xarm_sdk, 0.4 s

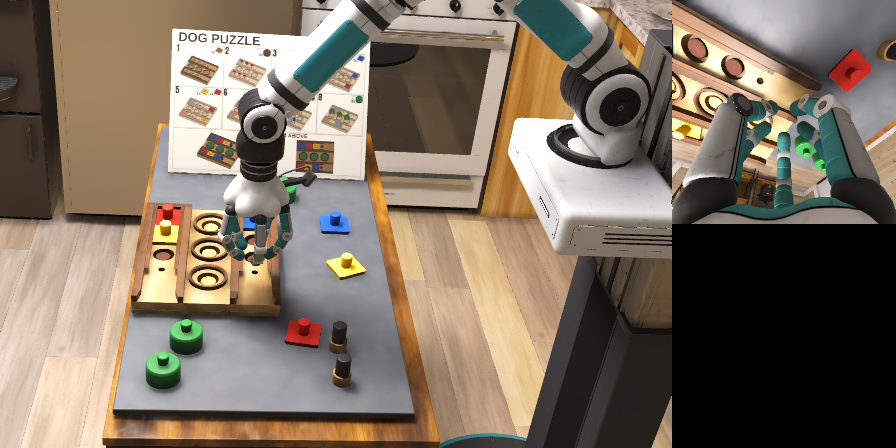R 620 50 128, 1 0 -100, 45 89 0, 34, tips 0 -25 146, 24 -7 146, 15 21 147, -15 20 146, -24 -8 146. Base. Camera 668 1356 1033, -12 -83 -54, -99 8 9
arm.set_servo_cartesian([619.9, 50.0, 128.4, 179.9, 0.4, 153.2])
arm.set_gripper_position(182)
arm.move_thumb(0.0, -24.9, 146.4)
arm.move_index(23.7, -7.3, 146.3)
arm.move_middle(14.7, 20.6, 146.6)
arm.move_ring(-14.6, 19.8, 146.2)
arm.move_little(-23.7, -7.7, 146.3)
base.move(0.0, 0.0, 0.0)

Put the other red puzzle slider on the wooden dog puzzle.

arm.set_servo_cartesian([552.5, 116.5, 101.8, 180.3, 0.0, 155.6])
arm.move_thumb(0.0, -25.5, 146.4)
arm.move_index(23.6, -7.2, 146.3)
arm.move_middle(15.4, 21.0, 146.6)
arm.move_ring(-14.5, 19.7, 146.3)
arm.move_little(-24.1, -7.4, 146.6)
